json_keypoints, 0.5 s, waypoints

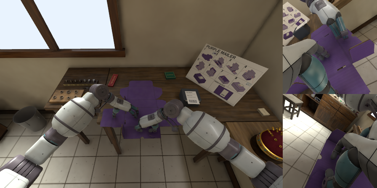R 462 -26 8, 0 10 -99, -1 99 10, 19, tips 25 31 132, 25 86 135, 9 55 93. L 561 107 21, 1 -1 -100, -3 100 -1, 119, tips 21 14 151, 30 -130 153, 5 -132 154. Base. Head 0 49. Camera 128 -1 728, 66 0 -75, 0 -100 0
{"right": {"points": [462.3, -37.9, 127.6, 462.6, -45.3, 6.3, 462.1, -6.1, 10.3], "thumb": [25.0, 30.6, 132.1], "index": [25.3, 86.1, 135.1], "middle": [8.9, 54.7, 92.6]}, "left": {"points": [559.6, 108.0, 140.7, 559.0, 176.1, 19.9, 562.8, 37.2, 21.5], "thumb": [21.2, 13.7, 151.4], "index": [29.8, -130.1, 153.1], "middle": [5.2, -132.3, 153.5]}, "base": [0.0, 0.0, 0.000], "head": [-0.001, 0.849]}

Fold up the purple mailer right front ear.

{"right": {"points": [465.1, -83.4, 171.0, 465.2, -90.9, 49.5, 464.7, -50.9, 53.7], "thumb": [23.9, 30.4, 133.3], "index": [24.6, 85.7, 135.3], "middle": [8.8, 54.5, 93.3]}, "left": {"points": [560.6, 105.6, 133.1, 558.6, 178.2, 15.0, 562.4, 39.3, 11.3], "thumb": [21.9, 13.0, 151.8], "middle": [5.4, -125.3, 155.7]}, "base": [-0.1, 0.1, 0.000]}
